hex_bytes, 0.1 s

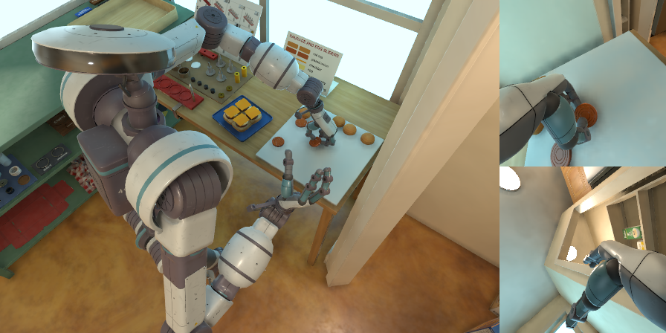R 112 749 500, 15 -81 57, 53 -42 -74, 119, tips 21 -14 152, 30 130 154, 6 130 154. L 238 1136 878, -19 98 8, -88 -20 43, 11, tips 24 -36 133, 26 -81 135, 9 -54 93. Base. Camera 1998, -4 83 55, 100 5 0

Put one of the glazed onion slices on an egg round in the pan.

8008008008008008000008008008008008008008008008007F97E67F3800800800DF48008008007FE7EF802800800800800800800
